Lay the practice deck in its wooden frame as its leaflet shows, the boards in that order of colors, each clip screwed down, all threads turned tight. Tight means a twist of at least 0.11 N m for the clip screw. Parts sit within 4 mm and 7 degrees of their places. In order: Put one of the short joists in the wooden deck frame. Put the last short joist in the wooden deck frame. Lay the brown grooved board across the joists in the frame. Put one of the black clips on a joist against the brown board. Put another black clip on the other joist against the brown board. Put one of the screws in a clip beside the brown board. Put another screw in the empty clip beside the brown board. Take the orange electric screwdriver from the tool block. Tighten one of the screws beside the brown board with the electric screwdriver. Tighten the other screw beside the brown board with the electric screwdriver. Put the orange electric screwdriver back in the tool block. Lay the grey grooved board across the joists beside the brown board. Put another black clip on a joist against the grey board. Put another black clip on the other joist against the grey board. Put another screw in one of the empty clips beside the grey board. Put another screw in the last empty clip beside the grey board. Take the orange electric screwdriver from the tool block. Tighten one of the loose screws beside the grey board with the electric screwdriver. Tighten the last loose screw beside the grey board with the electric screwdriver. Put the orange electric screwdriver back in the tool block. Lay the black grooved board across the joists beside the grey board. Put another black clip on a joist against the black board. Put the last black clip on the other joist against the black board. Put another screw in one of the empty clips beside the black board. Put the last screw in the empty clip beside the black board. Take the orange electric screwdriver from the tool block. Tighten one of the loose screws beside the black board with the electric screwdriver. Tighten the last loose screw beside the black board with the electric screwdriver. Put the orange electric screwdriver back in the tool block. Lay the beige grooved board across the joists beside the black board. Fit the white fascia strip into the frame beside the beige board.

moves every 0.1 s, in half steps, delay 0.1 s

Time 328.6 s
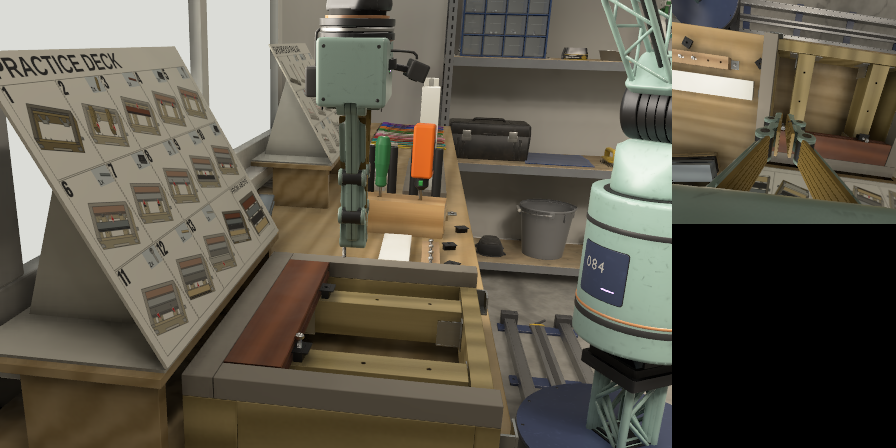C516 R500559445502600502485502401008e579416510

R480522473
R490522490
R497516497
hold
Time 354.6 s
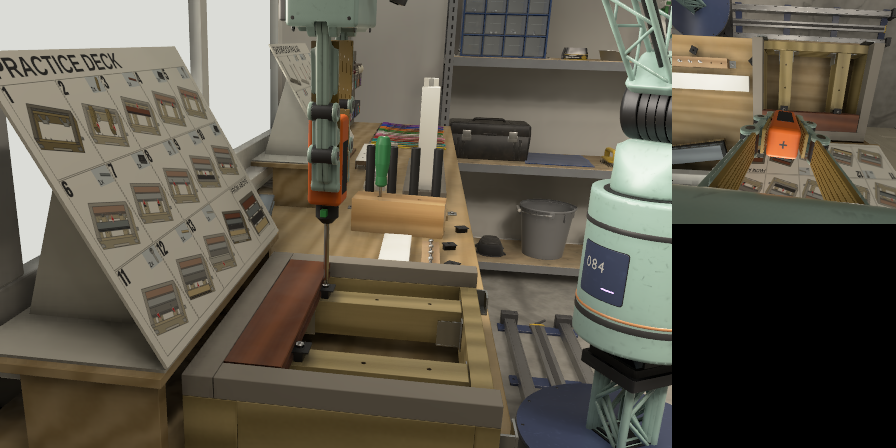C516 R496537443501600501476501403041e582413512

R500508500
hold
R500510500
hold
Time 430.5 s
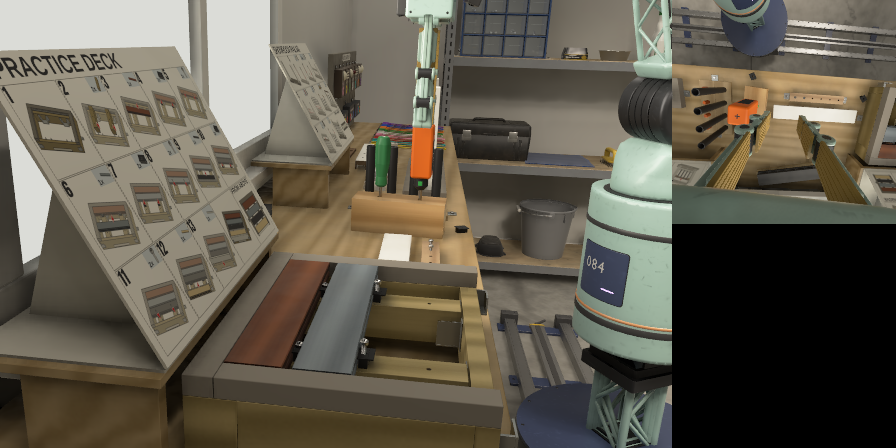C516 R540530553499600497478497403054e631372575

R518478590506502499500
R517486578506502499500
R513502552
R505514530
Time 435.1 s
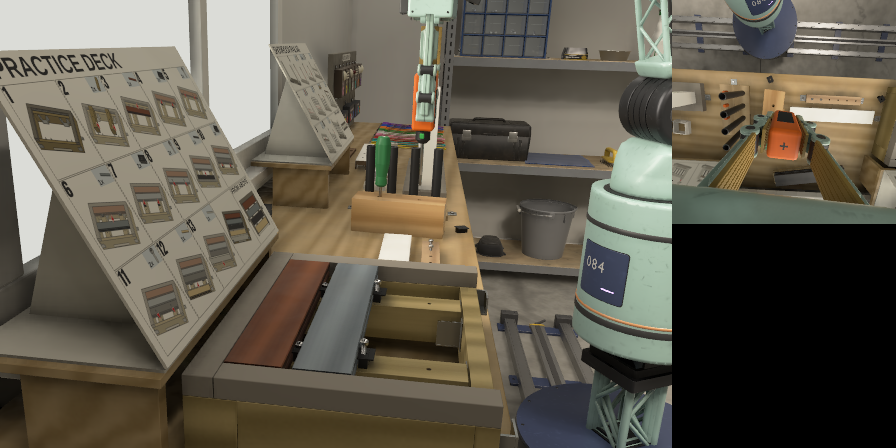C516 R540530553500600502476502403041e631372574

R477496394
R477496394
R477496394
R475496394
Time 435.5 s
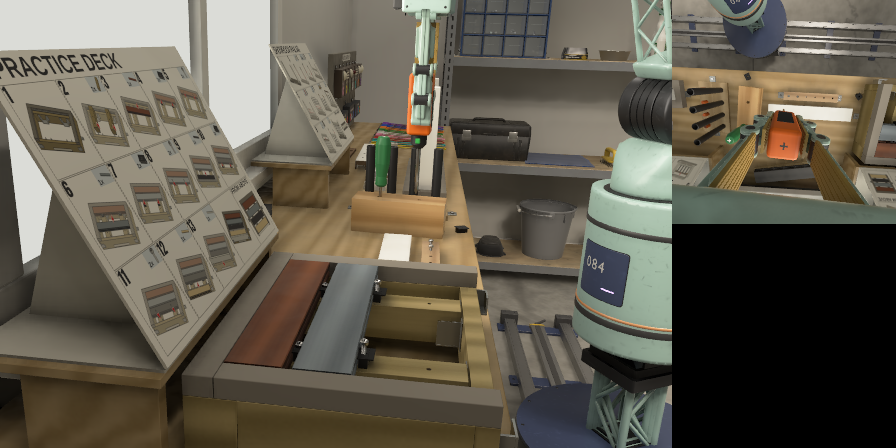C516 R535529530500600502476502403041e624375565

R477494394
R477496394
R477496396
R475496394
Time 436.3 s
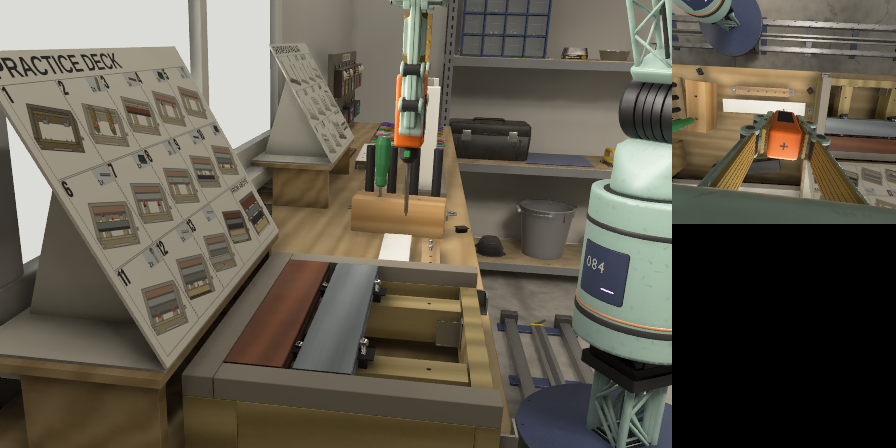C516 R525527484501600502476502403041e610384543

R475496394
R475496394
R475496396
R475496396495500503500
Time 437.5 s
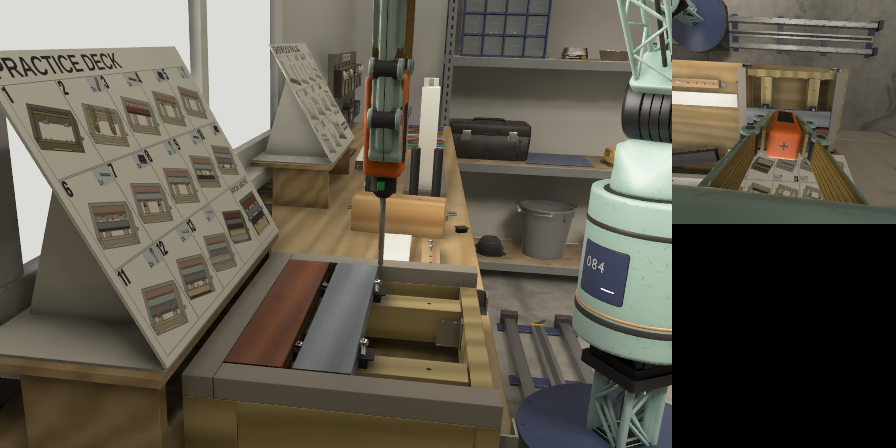C516 R509524415500600501476501403041e590415500

R477500404
R482504420
R486514443
R491520467
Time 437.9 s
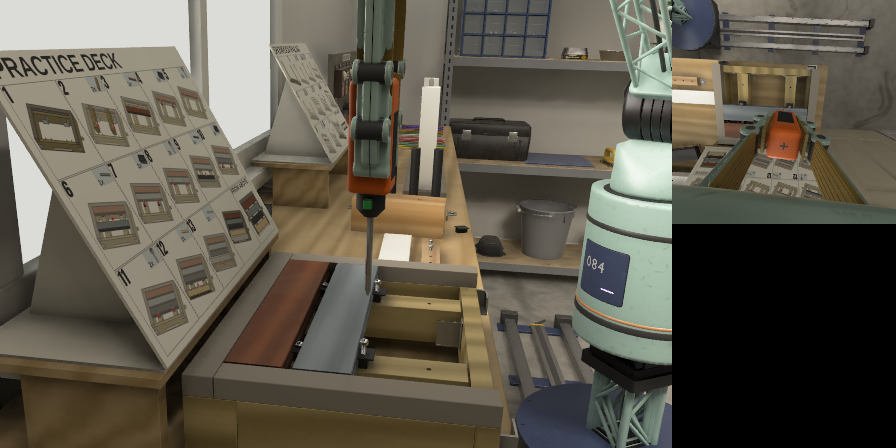C516 R506526399500600501476501403041e584430487

R494518488
R498512500
hold
R500500502
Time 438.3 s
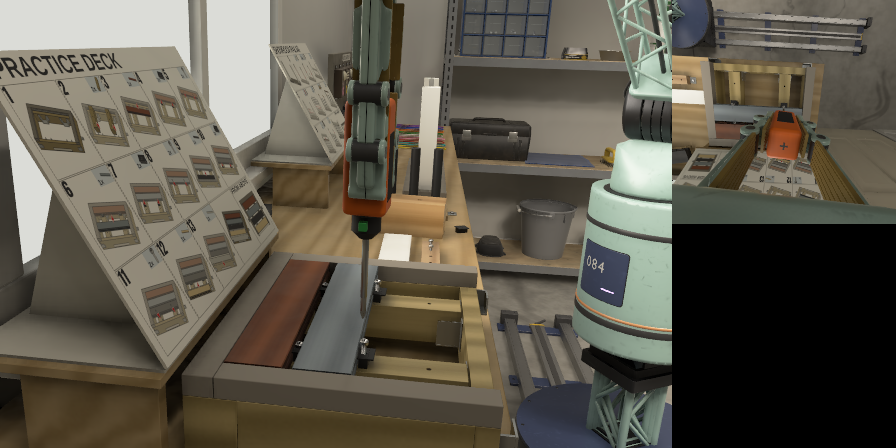C516 R506528399499600499476499403041e584430487

hold
hold
R502502500
R502510500
R504518499
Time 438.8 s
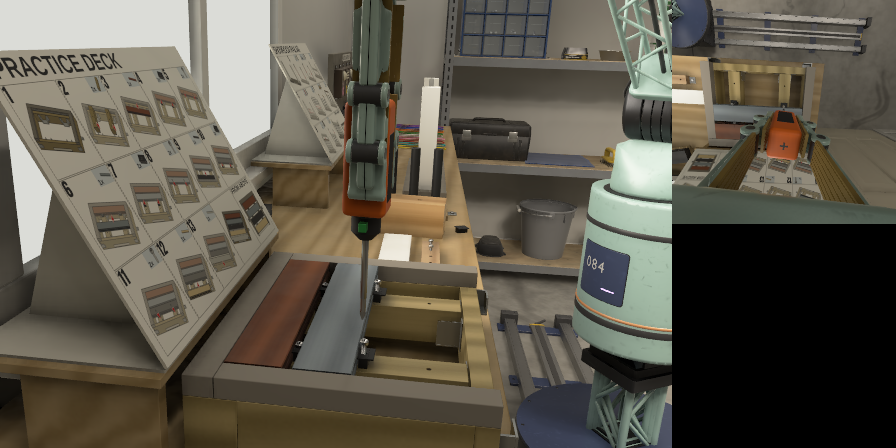C516 R506530399499600500476499403041e584430487

R504522499
R502520500
R500516500
R502514500
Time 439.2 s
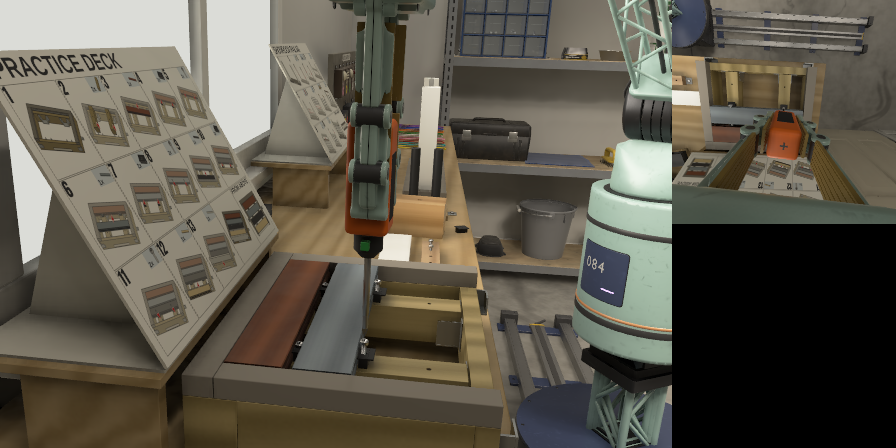C516 R506534399500600500476500403041e584431486

R500512500
R500510500
R500512500
hold
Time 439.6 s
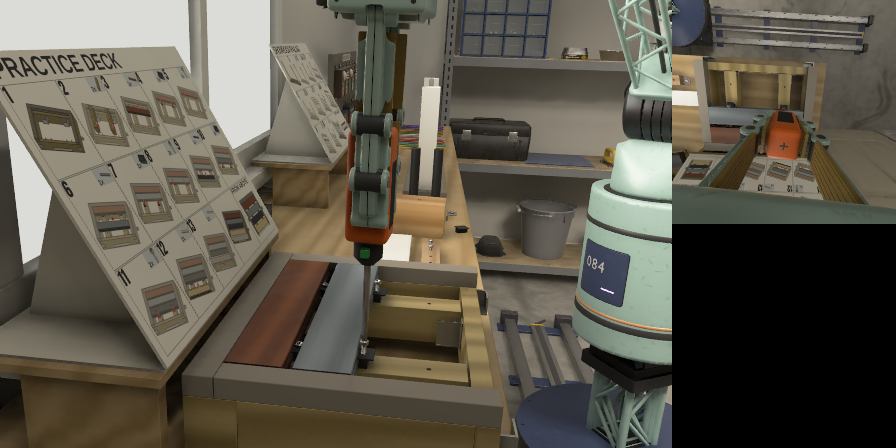C516 R506535399499600500476499403041e584431486

hold
hold
R500512500
hold
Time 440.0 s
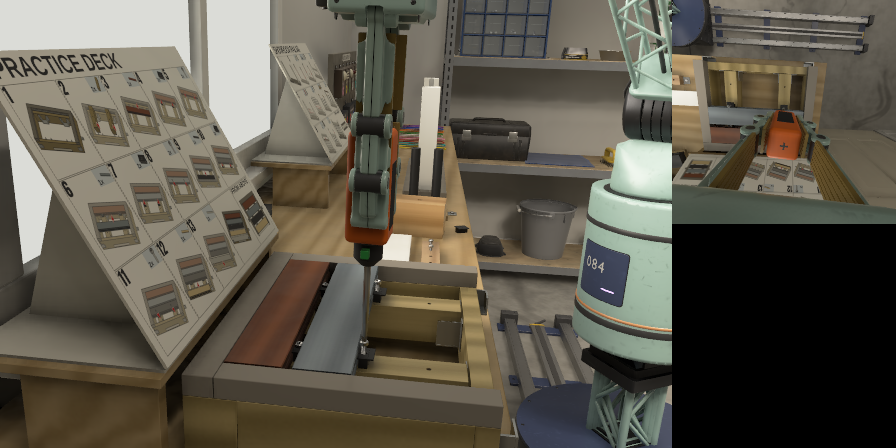C516 R506535399499600499476499403041e584430486

hold
hold
R500510500
R500510500
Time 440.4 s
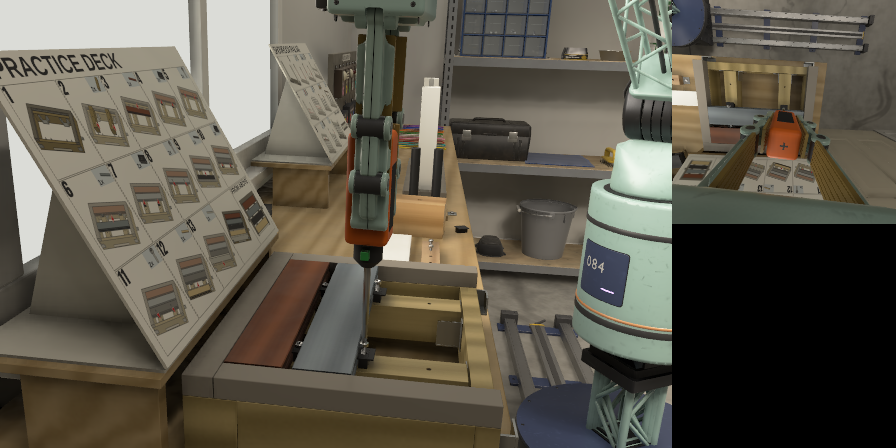C516 R506536399499600499476499403041e584431486

hold
R500510500
hold
hold
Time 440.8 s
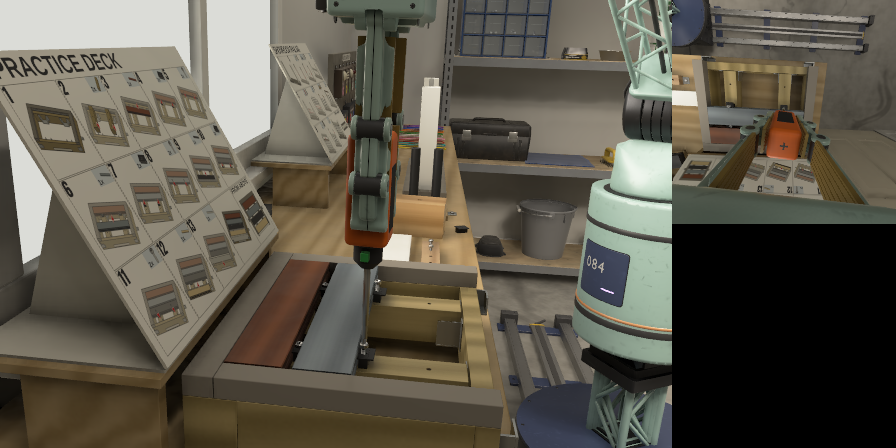C516 R506536399499600499476499403041e584431486

R500510500
hold
hold
hold
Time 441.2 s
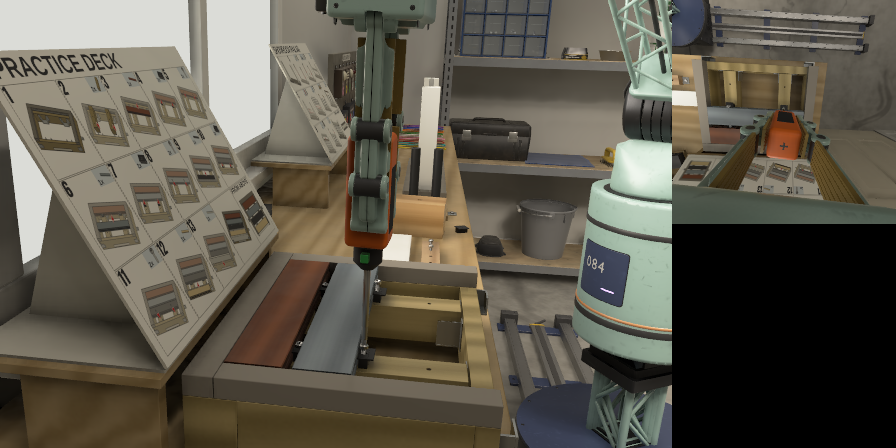C516 R506536399499600500476499403041e584431486

R500510500
hold
hold
hold
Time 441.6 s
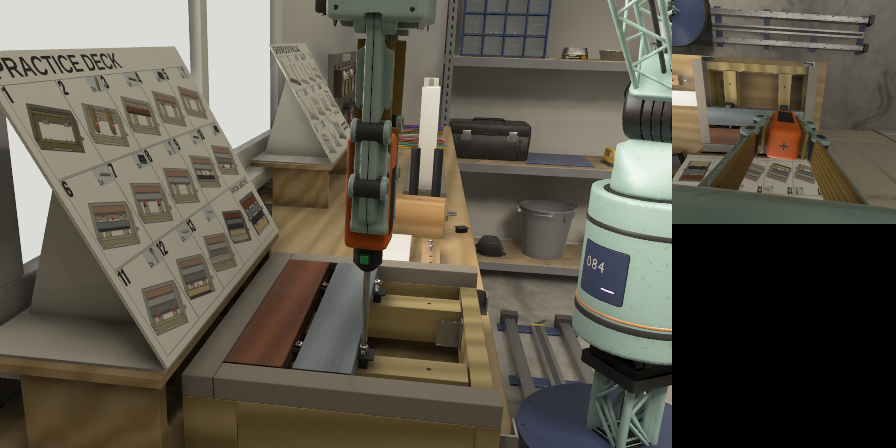C516 R506537399499600500476499403041e584431486

hold
R500508500
R500508500
R500508500
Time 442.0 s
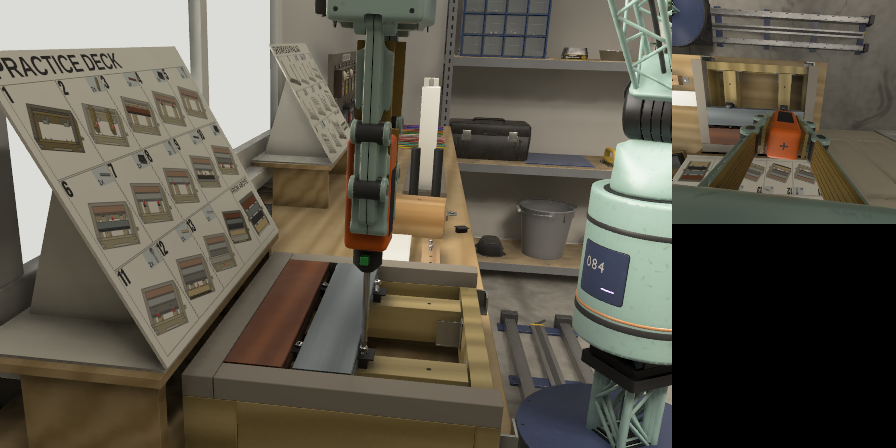C516 R506537399499600500476499403041e584431486

R500508500
R500508500
R500508500
R500508500
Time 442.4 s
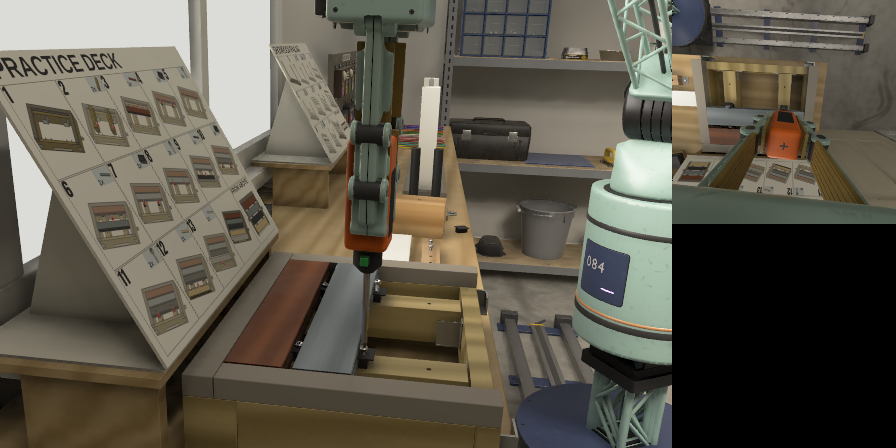C516 R506537399499600500476499403041e584431486

R500508500
R500508500
R500508500
R500508500
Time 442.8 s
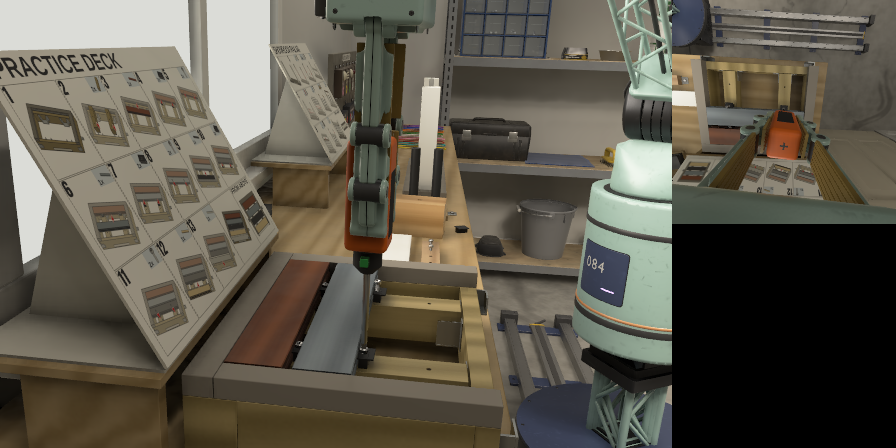C516 R506537399499600500476499403041e584431486

R500508500
R500508500
R500508500
R500510500
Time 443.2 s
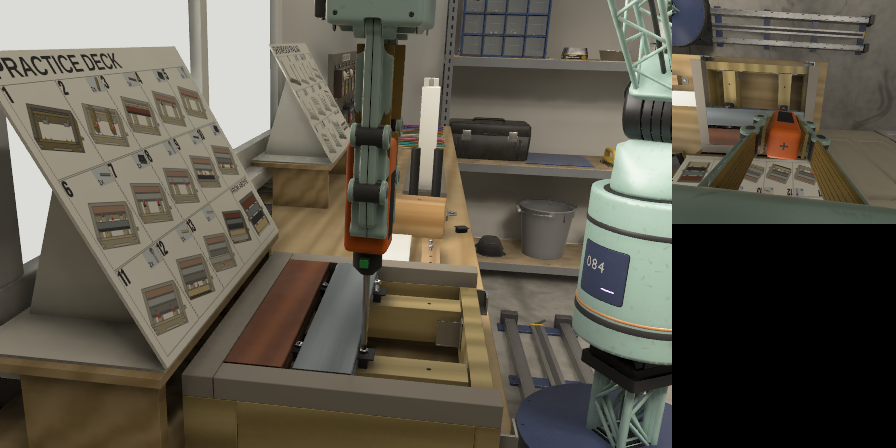C516 R506538399499600500476499403041e584431486

hold
hold
hold
hold
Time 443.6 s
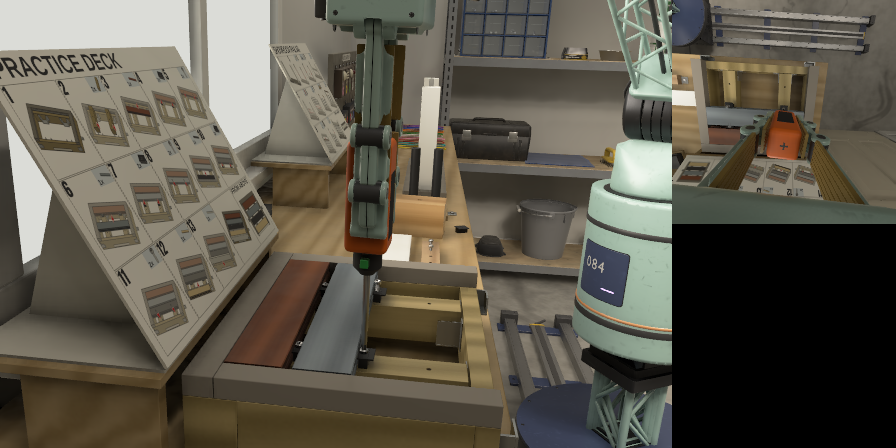C516 R506538399499600500477499403041e584431486

hold
R500510500
hold
R500510500500504500500
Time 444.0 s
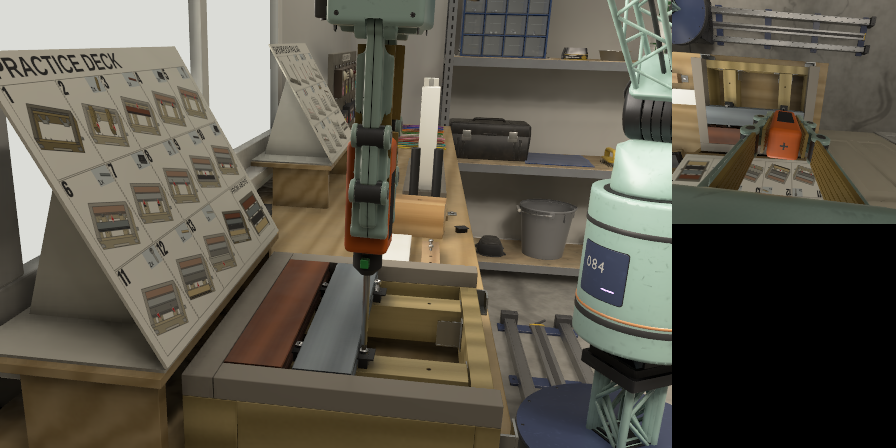C516 R506538399499600500478499402041e584431486

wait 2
R500510500500502500500
R500508500500500500500
R500506500500498500500
R498504500500496500500
R498500500
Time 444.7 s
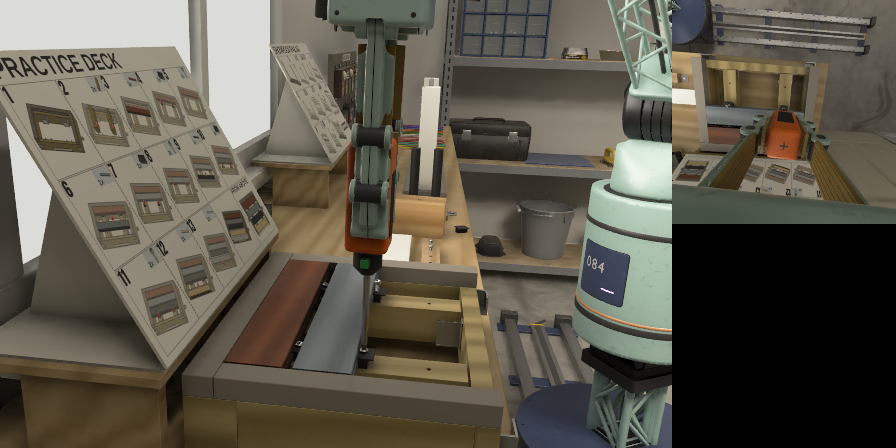C516 R506538399499600500479499402041e584431486

R500494500
R500480502
R501466506
R505458532
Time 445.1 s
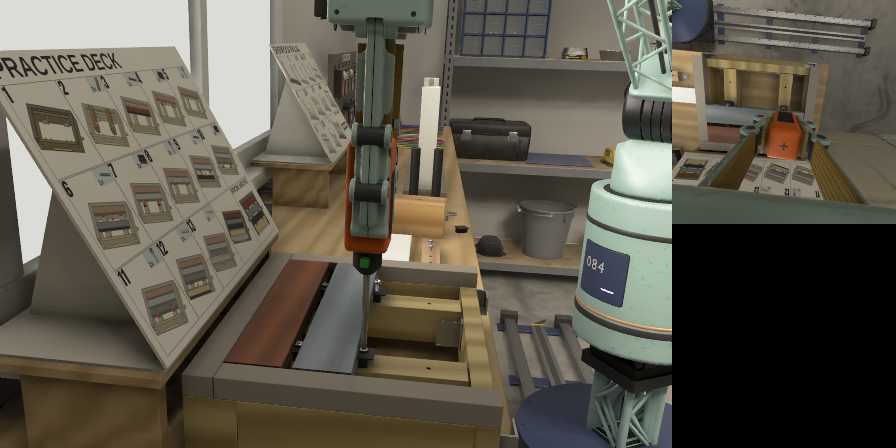C516 R506534399499600500480499402041e584430487

R509462560
R511470587500502500500
R514476602500504498500
R515480606
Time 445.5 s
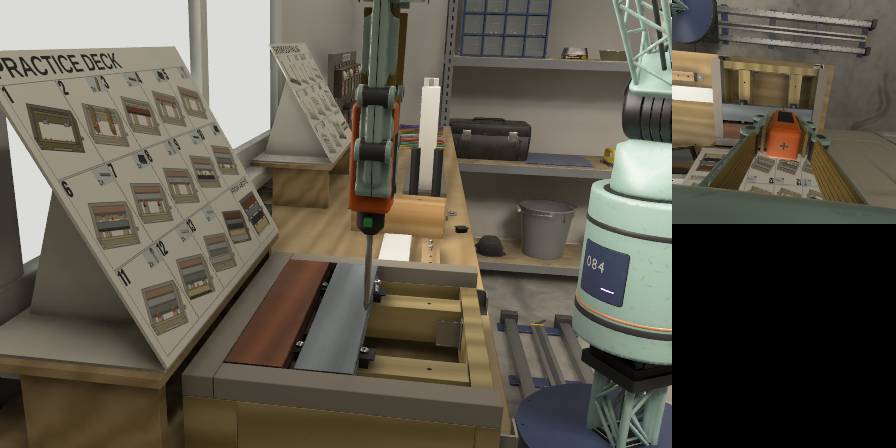C516 R508529413498600498479498402041e589415500

R513480604
R513484593505502497500
R512490583
R506502555
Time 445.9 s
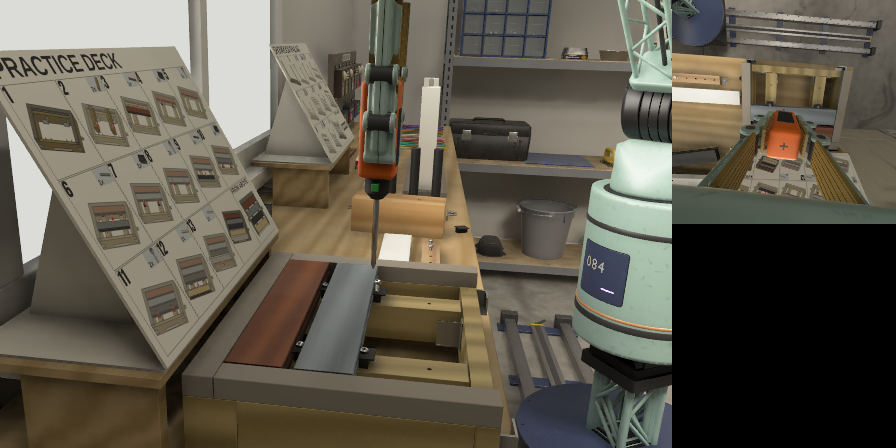C516 R511526435499600498477497403041e595403514

R503514531
R500518510
R500514502
hold
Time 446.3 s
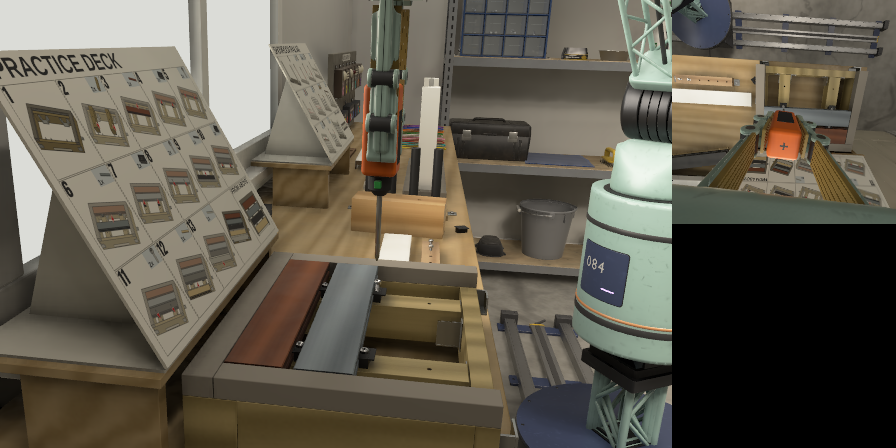C516 R512529441500600500477500403041e594403515

hold
hold
hold
R502504499
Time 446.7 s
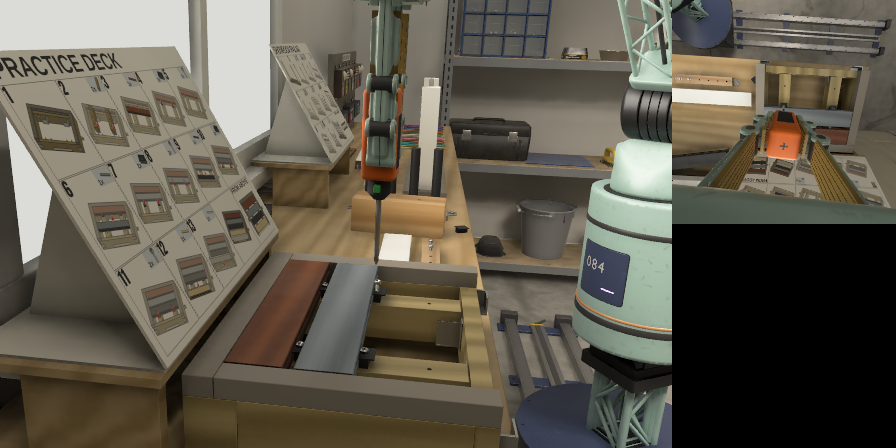C516 R512529441500600500477500403041e594403515

R502510499
R502518499
R504520499
R504520499
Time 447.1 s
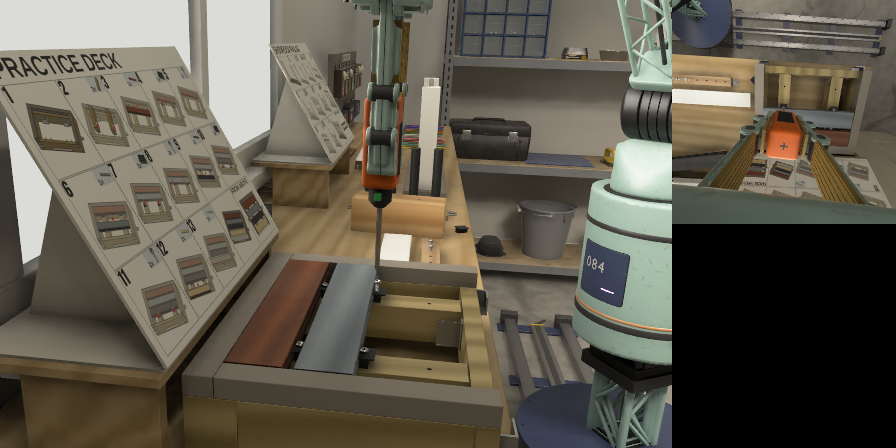C516 R513533441500600500477500403041e594403514

R502516500
R500512500
R500510500
R500510500
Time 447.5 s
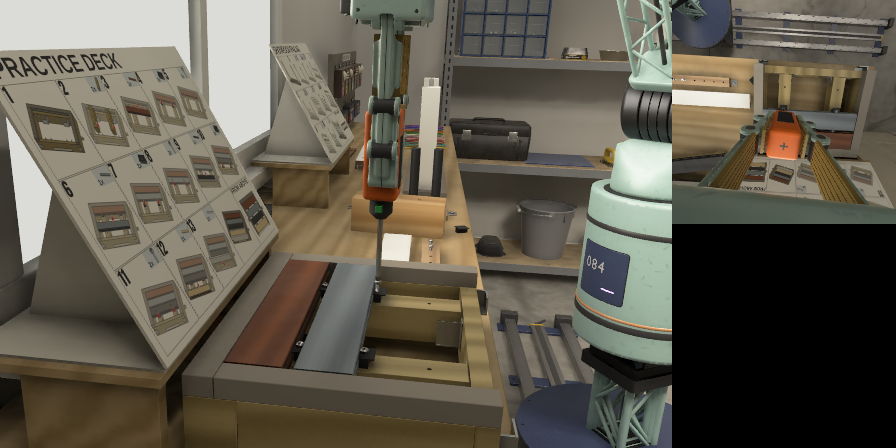C516 R513535441500600500477500403041e593404514

hold
hold
R500512500
hold
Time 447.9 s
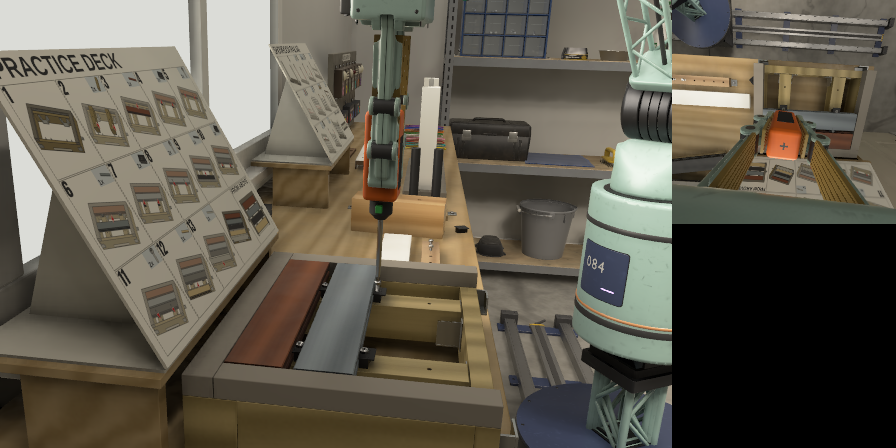C516 R513535441500600500477500403041e593404514

hold
hold
R500510500
R500510500
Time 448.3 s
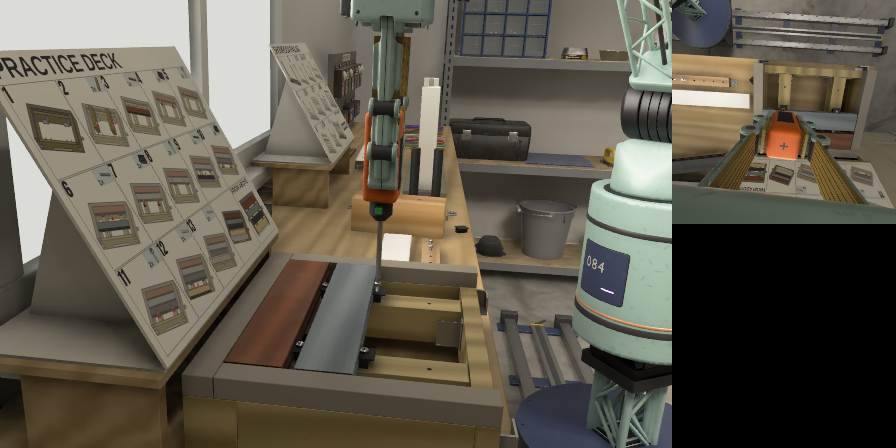C516 R513536441500600500477500403041e593404513

hold
R500510500
hold
hold
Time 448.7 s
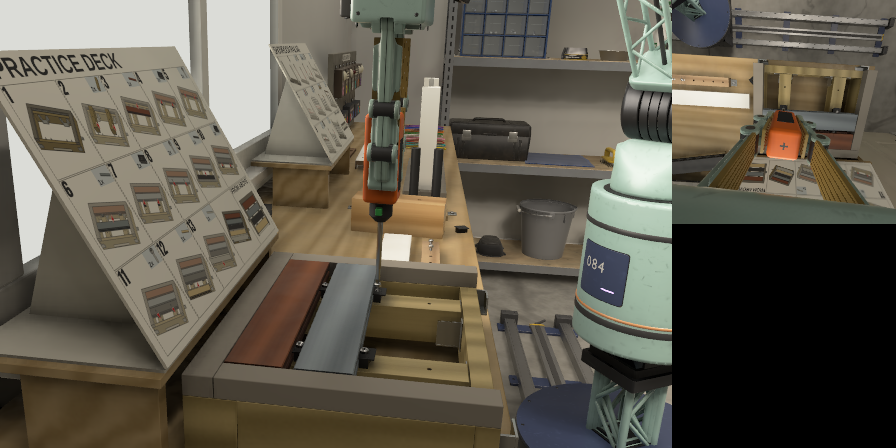C516 R513536441500600500477500403041e593404513

hold
R500508500
R500508500
R500508500
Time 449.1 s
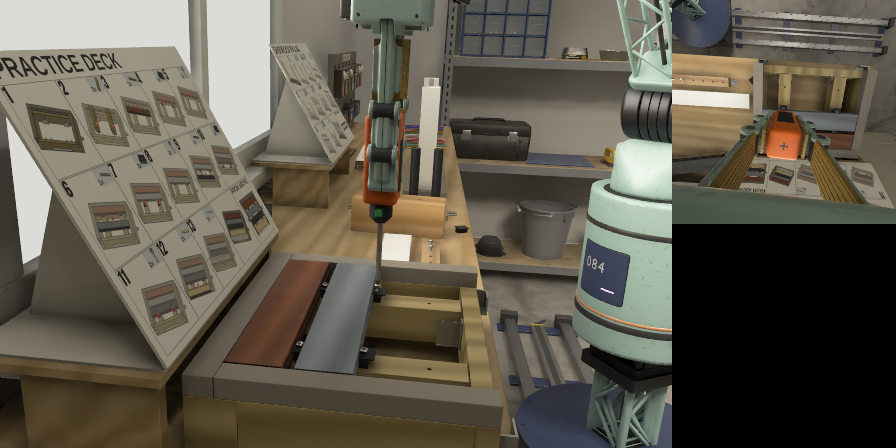C516 R513536441500600500477500403041e593404513

R500508500
hold
R500508500
hold
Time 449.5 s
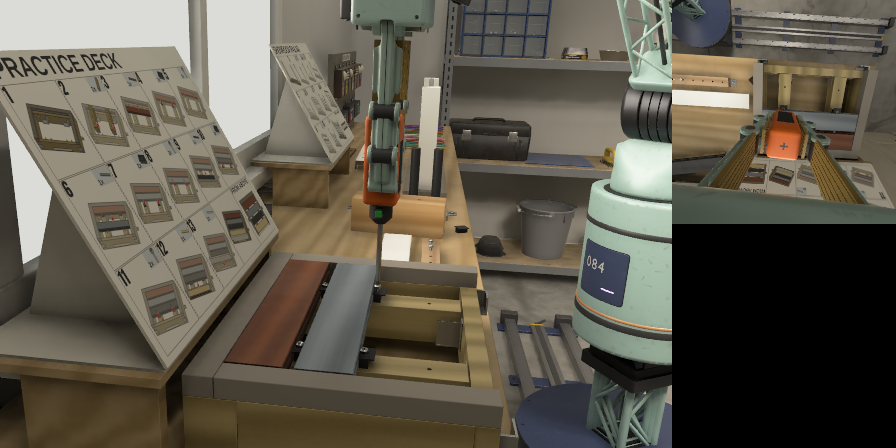C516 R513537441499600500477500403041e593404513

R500508500
hold
hold
R500508500
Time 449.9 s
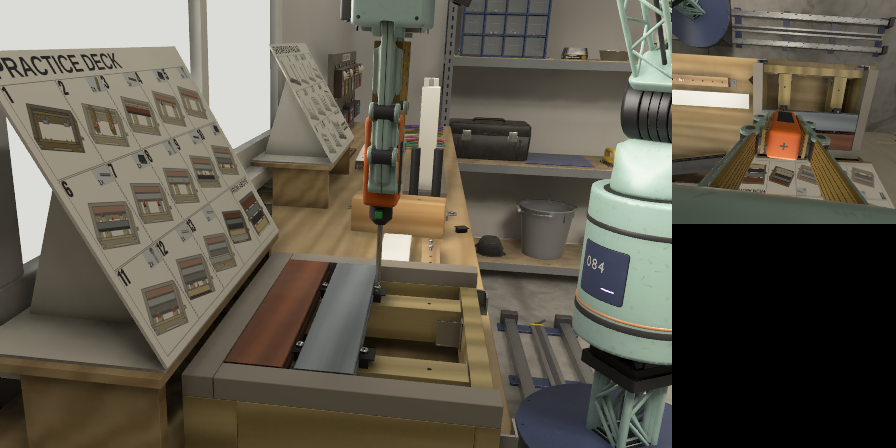C516 R513537441499600500477500403041e593404513

hold
hold
R498508500
hold
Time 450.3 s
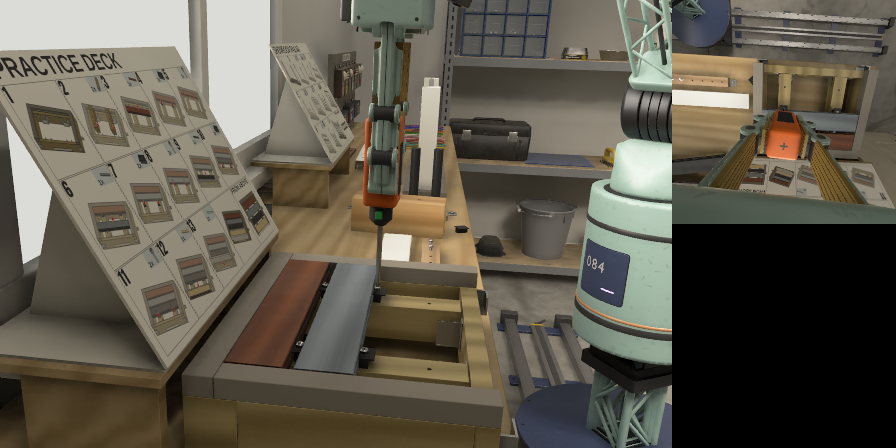C516 R513537441500600500477500403041e593404513

R500508500
hold
hold
R499508498
